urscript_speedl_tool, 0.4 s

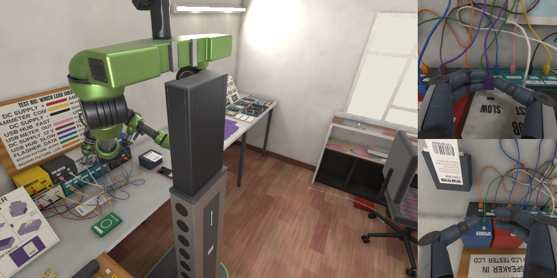R -462 720 1188, -27 95 12, -41 0 -91, 21, tips 0 -20 130, 12 19 130, -12 19 131. L -661 819 1086, 5 100 7, -65 8 -76, 9, tips 0 17 128, 12 -9 130, -12 -11 131. Base. Camera 1757, 1 50 86, 100 -2 0

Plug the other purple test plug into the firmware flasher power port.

speedl(in_tool([0.000, 0.000, 0.000, 0.00, 0.00, 0.00]), a=5) # right
rq_move(211) # right
set_thumb([0.000, 0.000, 0.000]) # right
set_index([0.000, 0.000, 0.000]) # right
set_middle([0.000, 0.000, 0.000]) # right
speedl(in_tool([-0.001, 0.001, 0.000, 0.00, 0.00, 0.00]), a=5) # left
rq_move(255) # left
set_thumb([0.000, 0.004, 0.003]) # left
set_index([0.000, -0.004, 0.001]) # left
set_middle([0.000, -0.002, 0.003]) # left
set_base([0.000, 0.000, 0.000])
